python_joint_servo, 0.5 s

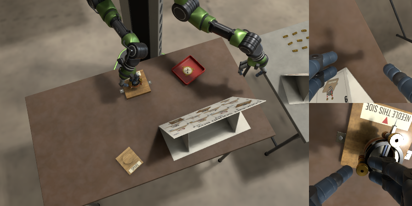R joints -50 15 73 -40 -85 -92, 443 107 103, 0 0 -100, -82 57 0, 21, tips 0 -20 146, 12 18 147, -12 18 147. L joints 68 8 90 -17 -61 -154, 245 692 145, 0 0 -100, -1 100 0, 64, tips 0 41 145, 12 -40 147, -12 -41 147. Torso joints 828. Base. Camera 1036 419 1341, -38 -12 -92, -27 96 -1
right.servo_j([-0.877, 0.265, 1.266, -0.694, -1.485, -1.610])
right.gripper.move(0.021)
right.move_thumb(0.000, -0.020, 0.146)
right.move_index(0.012, 0.018, 0.147)
right.move_middle(-0.012, 0.018, 0.147)
left.servo_j([1.180, 0.132, 1.568, -0.289, -1.061, -2.684])
left.gripper.move(0.064)
left.move_thumb(0.000, 0.041, 0.145)
left.move_index(0.012, -0.040, 0.147)
left.move_middle(-0.012, -0.041, 0.147)
torso.move(0.828)
base.move(0.000, 0.000, 0.000)

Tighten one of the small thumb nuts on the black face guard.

right.servo_j([-0.878, 0.261, 1.308, -0.692, -1.514, -1.635])
right.move_index(0.012, 0.019, 0.146)
left.move_middle(-0.012, -0.040, 0.147)
